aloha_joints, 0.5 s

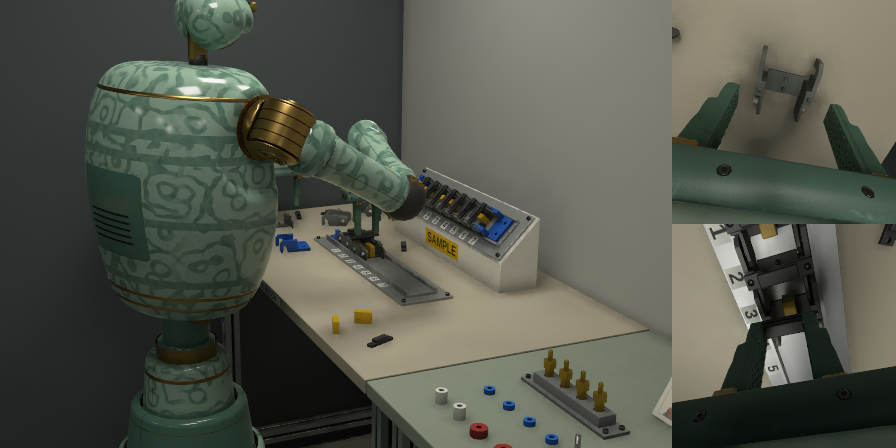R joints 62 17 -62 92 105 -132 -134, 474 -70 79, 1 1 -100, 90 -43 0, 33. L joints 79 44 -85 82 110 -101 132, 530 285 66, -2 2 -100, -88 47 2, 76. Torso joints 356. Base. Camera -1149 -1551 727, 69 67 -28, 70 -72 0
[1.385, 0.769, -1.476, 1.439, 1.917, -1.754, 2.301, 0.69, 1.080, 0.299, -1.075, 1.608, 1.840, -2.312, -2.334, 0.30, 0.356, 0.000, 0.000, 0.000]

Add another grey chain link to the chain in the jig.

[1.372, 0.768, -1.473, 1.432, 1.903, -1.739, 2.283, 0.69, 1.066, 0.306, -1.061, 1.600, 1.818, -2.309, -2.400, 0.00, 0.356, 0.000, 0.000, 0.000]
